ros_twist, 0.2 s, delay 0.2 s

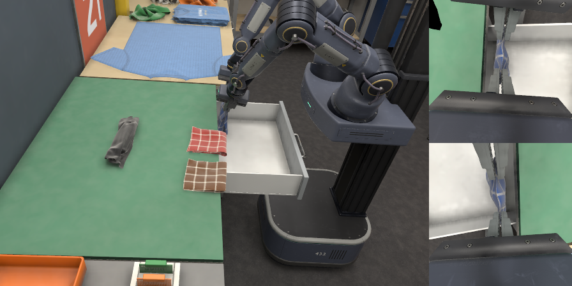R 475 -80 745, 17 11 -98, 99 0 17, 3. L 476 3 744, 15 -47 -87, -99 0 -17, 4. Base. Camera 566 1132 1443, -4 -79 -61, -100 -1 7

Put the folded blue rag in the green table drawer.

right_twist: {linear: {x: -0.069, y: 0.000, z: -0.034}, angular: {x: 0.00, y: -0.05, z: 0.00}}
right_gripper: {position: 0.000}
left_twist: {linear: {x: -0.069, y: 0.001, z: -0.034}, angular: {x: -0.02, y: -0.05, z: 0.00}}
left_gripper: {position: 0.000}
cmd_vel: {linear: {x: 0.000, y: 0.000}, angular: {z: 0.00}}
